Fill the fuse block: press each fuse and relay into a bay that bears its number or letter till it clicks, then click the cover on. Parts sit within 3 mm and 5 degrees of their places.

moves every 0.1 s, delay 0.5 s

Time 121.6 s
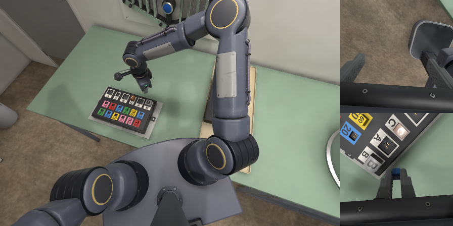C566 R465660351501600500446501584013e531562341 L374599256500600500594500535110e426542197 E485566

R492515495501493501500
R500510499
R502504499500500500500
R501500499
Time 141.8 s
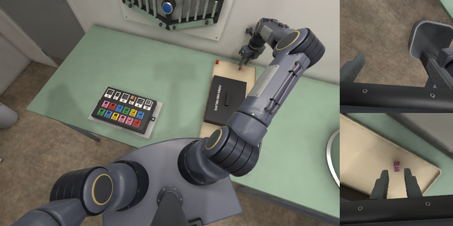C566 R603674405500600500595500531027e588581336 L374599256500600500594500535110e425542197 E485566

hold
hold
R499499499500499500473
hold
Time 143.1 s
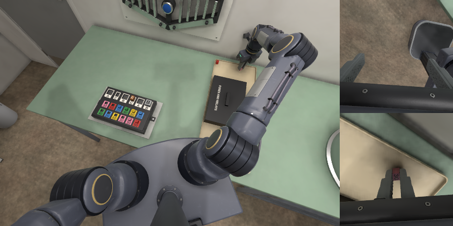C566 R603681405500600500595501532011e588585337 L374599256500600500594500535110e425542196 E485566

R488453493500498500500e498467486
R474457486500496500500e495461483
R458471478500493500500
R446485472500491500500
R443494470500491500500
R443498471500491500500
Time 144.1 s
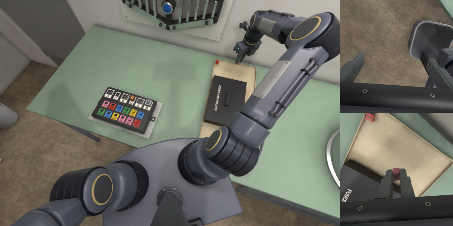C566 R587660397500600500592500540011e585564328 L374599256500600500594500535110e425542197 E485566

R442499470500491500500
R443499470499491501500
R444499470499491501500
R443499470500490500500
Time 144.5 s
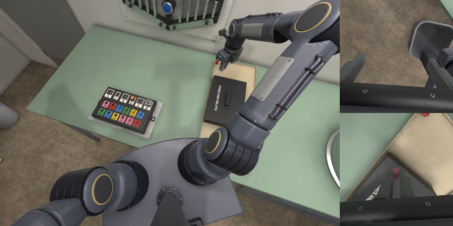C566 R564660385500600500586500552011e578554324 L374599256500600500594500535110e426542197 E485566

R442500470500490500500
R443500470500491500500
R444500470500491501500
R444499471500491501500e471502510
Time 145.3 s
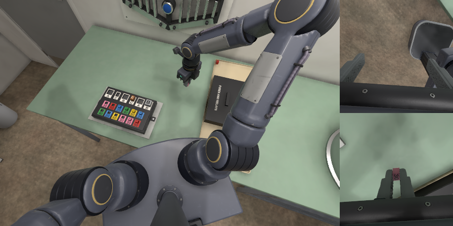C566 R517660361501600500569500573011e561547326 L374599256500600500594500535110e426542197 E485566

R444499470500491500500
R444499470500491500500
R443499470500490501500
R443500471500490501500e455514500
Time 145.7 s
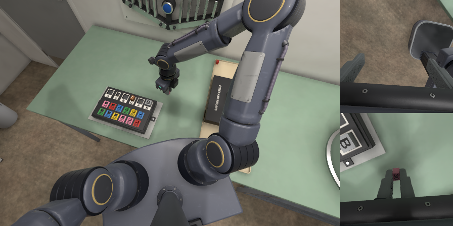C566 R493660349501600500558499581011e547548330 L374599256500600500594500535110e426542197 E485566

R445502471500491501500e455516498
R452507474500492500500e457518497
R463514480500494500500
R478517488500496501500
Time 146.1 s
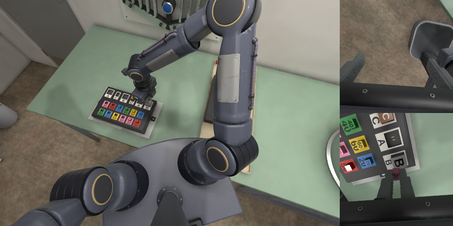C566 R470660337501600500547499588011e529551331 L374599256500600500594500535110e426542197 E485566

R491515495
R499509499
R502504500
hold
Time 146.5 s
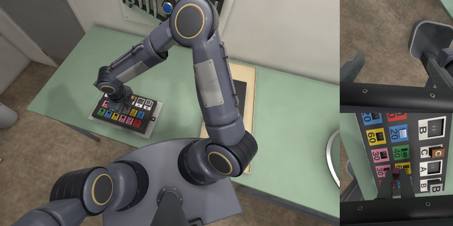C566 R447661325501600500535500594011e510557331 L374599256500600500594500535110e426542197 E485566

hold
hold
hold
hold
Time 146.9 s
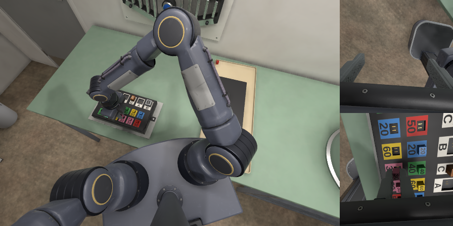C566 R441667322500600500532500595011e503562330 L374599256500600500594500535110e426542197 E485566

R502500499
hold
hold
R501499500
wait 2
R502500500
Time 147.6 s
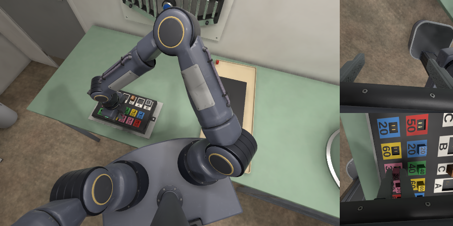C566 R441668322500600500532500595011e503562330 L374599256500600500594500535110e426542197 E485566

R502502501
R502504501
R501505500
R501508499
R502511500
R502514500
R502515500
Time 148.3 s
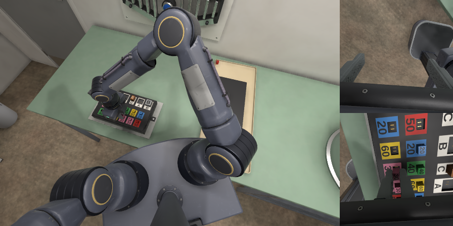C566 R442669323500600500532500595011e503562331 L374599256500600500594500535110e426542197 E485566

R502514500
R502513500
R502506500
R502499500
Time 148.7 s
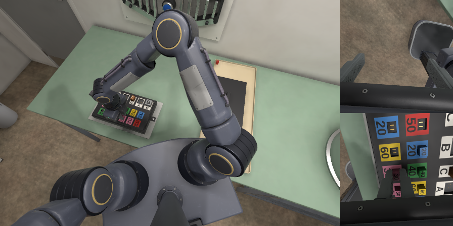C566 R441671323500600500532500595011e502563331 L374599256500600500594500535110e426542197 E485566

R502497500
hold
hold
hold
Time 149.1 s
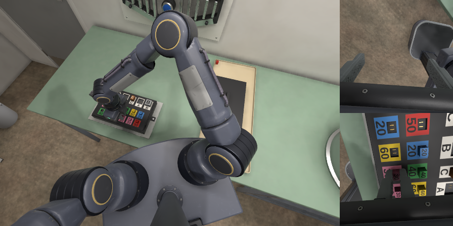C566 R441671323500600500532500595011e501564331 L374599256500600500594500535110e426542197 E485566

R501497500500500500514
hold
hold
hold
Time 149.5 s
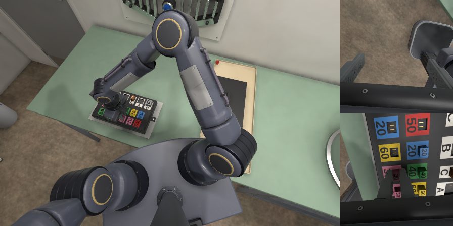C566 R442671323500600500532500595011e503563331 L374599256500600500594500535110e426542197 E485566

R501497499
R501485499
R503472500
R509468504500502500500
R518475512500505500500
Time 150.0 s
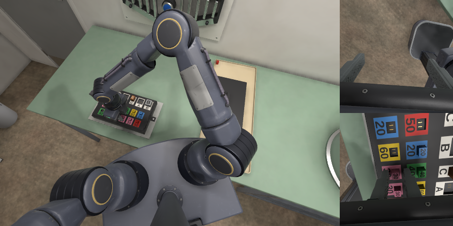C566 R442671323500600500532501595025e503563331 L374599256500600500594500535110e426542197 E485566

R533486523500509500500
R547495532500513500500e540489508
R554501538500515500500e544492509
R555504538500516500500e542494508
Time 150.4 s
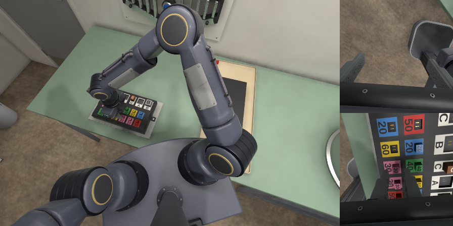C566 R442663323500600500532500595025e505560330 L374599256500600500594500535110e426542197 E485566

R554505538500515499500e539495505
R555505538500515499500e538497503
R554506538500515500500e537499502
R555505538500516500500e535499501
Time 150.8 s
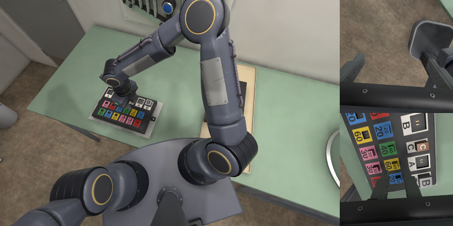C566 R457658334500600500546501589025e518554331 L374599256500600500594500535110e426542197 E485566

R554505538501516500500e532501501
R554505538501515500500
R554505539500515500500
R553505537500515500500
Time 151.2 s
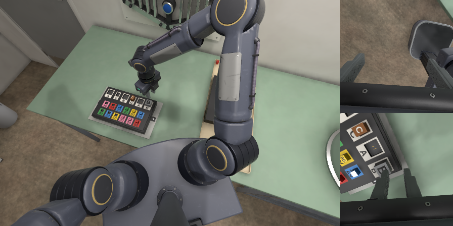C566 R478660350500600500564500577025e534552333 L374599256500600500594500535110e426542197 E485566

R553505537500515499500
R554505538501516499500
R553504538500515500500
R555505538500515500500
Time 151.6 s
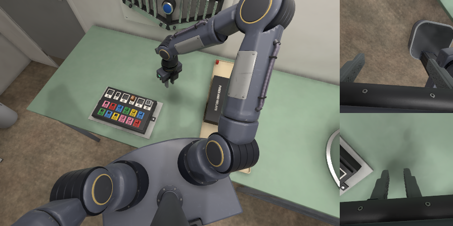C566 R501663366500600500579501561025e549552334 L374599256500600500594500535110e426542197 E485566

R553505537500515500500e520518507
R552505537501515500500e519520508
R553505538501516500500e516523509
R552505537501515500500e513525511
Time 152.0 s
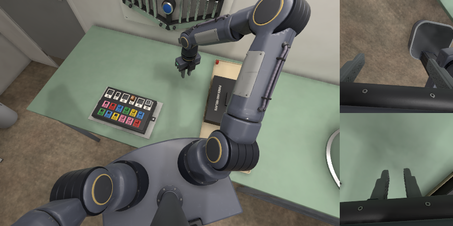C566 R522665382500600500591500542025e558556335 L374599256500600500594500535110e426542197 E485566

R554506537500515499500e511530513
R550507535500514499500
R540510528501512499500
R527511519501508500500
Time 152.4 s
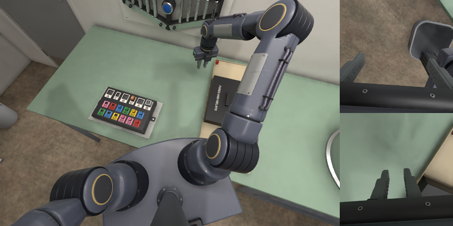C566 R544668397499600499598501522025e567563337 L374599256500600500594500535110e426542196 E485566

R513506509
hold
hold
hold
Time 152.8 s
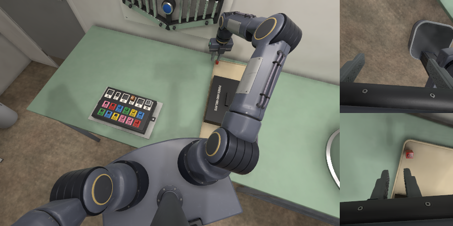C566 R565671413500600499600500500025e571575343 L374599256500600500594500535110e426542196 E485566

hold
R500500499
R499500499
R499500499
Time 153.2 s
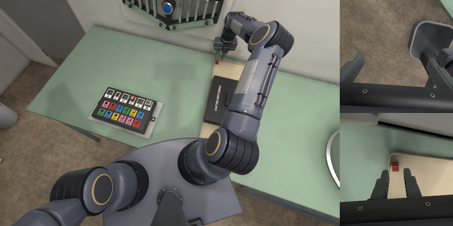C566 R570673416500600500600500496025e572582345 L374599255500600500594500535110e426542196 E485566

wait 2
R500506500500501500500
R500512500500502500500
R500516499
R500514499
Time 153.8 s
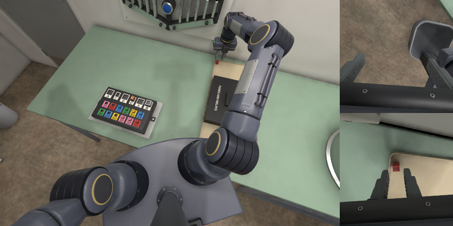C566 R570673416500600500600500496025e572582345 L374599256500600500594500535110e426542196 E485566

R500510499
R500505500
hold
hold
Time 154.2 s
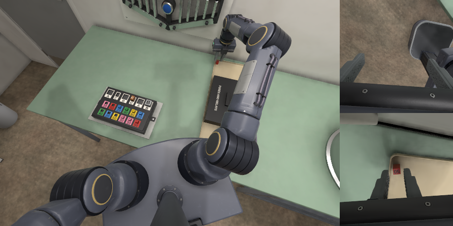C566 R570677416500600500600500494025e572584346 L374599256500600500594500535110e426542196 E485566

hold
hold
hold
hold
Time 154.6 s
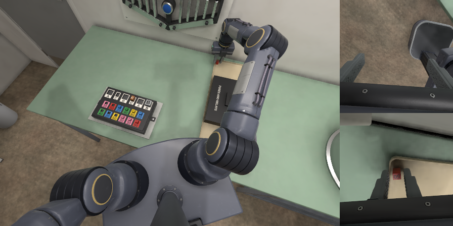C566 R570681416500600500600500494025e572586347 L374599256500600500594500535110e426542196 E485566

R500498499
hold
hold
hold
R500499499500500500475
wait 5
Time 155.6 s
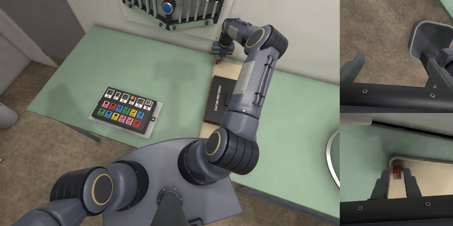C566 R570681416500600500600500494025e572586347 L374599256500600500594500535110e426542196 E485566

R501491499
R501476499
R495461496501497500500
R485453491500492500500
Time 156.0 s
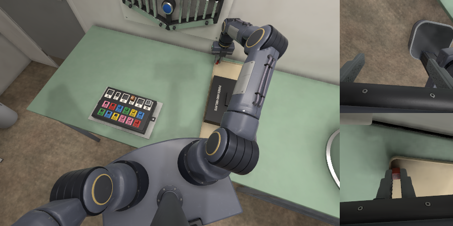C566 R570681416500600500600500494013e572586347 L374599256500600500594500535110e426542196 E485566

R471458484500484500500
R455473476499475500500
R446488470499469500500e493475488
R442496468500466500500e493480490
R441499467500466500500
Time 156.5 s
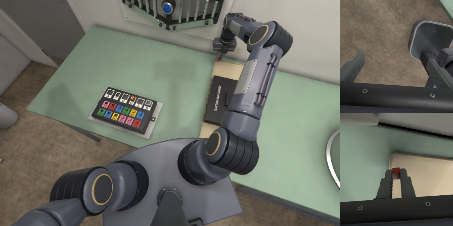C566 R569672416500600500600500495013e572581345 L374599255500600500594500535110e426542196 E485566

R442499467500467500500
R442499467499466501500
R441499467500466501500
R443499468500467500500
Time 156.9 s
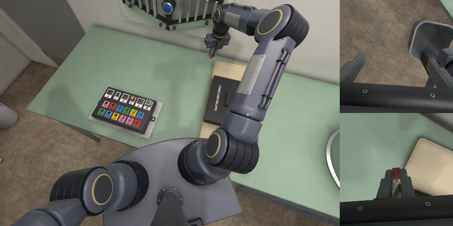C566 R553660407500600500596500527013e569567339 L374599256500600500594500535110e426542196 E485566

R441499468500466500500
R441499468500466500500e479503507
R442500467500466500500
R443500467500467500500
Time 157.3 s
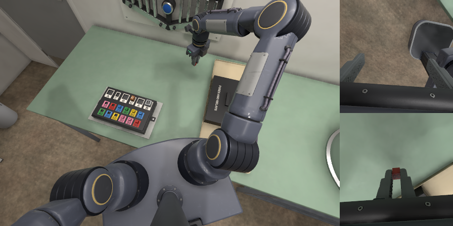C566 R529660394500600500572500569013e564561337 L374599256500600500594500535110e426542197 E485566

R443499468500467501500
R442499468499467501500
R443499469500467500500
R443499468500467500500
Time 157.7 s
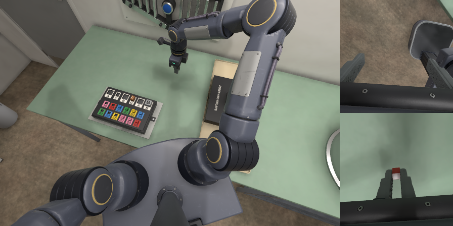C566 R504660381500600500531500595013e555560339 L374599256500600500594500535110e426542197 E485566

R441499467500466501500
R443500468500467501500e459517503
R444500468500467500500e457518500
R443500468500466500500e453519496
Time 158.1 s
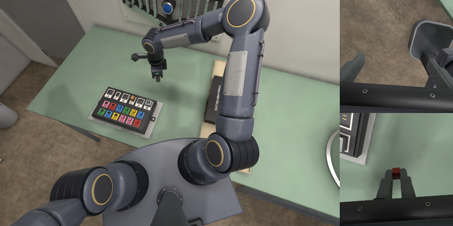C566 R480660368500600500484500599013e543562342 L374599256500600500594500535110e426542197 E485566

R443501468500467501500e452519492
R448506471500470501500e455521491
R462513478501477501500e465520492
R478516487501486501500
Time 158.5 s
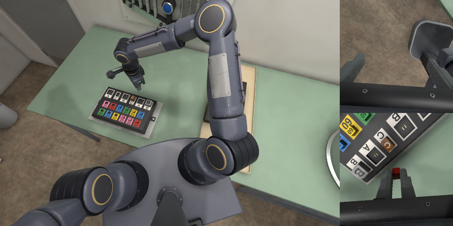C566 R456660355500600500440500580013e526567343 L374599256500600500594500535110e426542197 E485566

R490515493500494501500
R498509499
R502505500
R502501500500500500500
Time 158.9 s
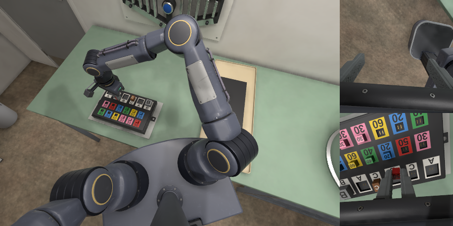C566 R433661342501600500410501544013e506575340 L374599256500600500594500535110e426542197 E485566

hold
hold
R501500500
R502501501
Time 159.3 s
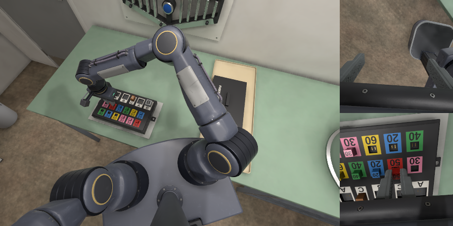C566 R427667339500600500405500532013e500581339 L374599256500600500594500535110e426542196 E485566

R502503501
R502504500
R501507499
R501511499
R501514499
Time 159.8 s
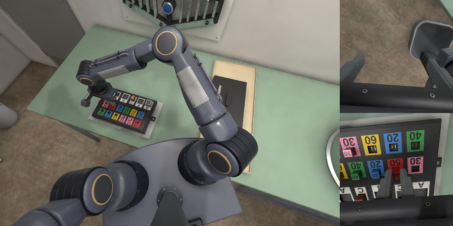C566 R427668339500600500405500532013e500581339 L374599256500600500594500535110e426542197 E485566

R501517499
R501514499
R501513499
R501506499
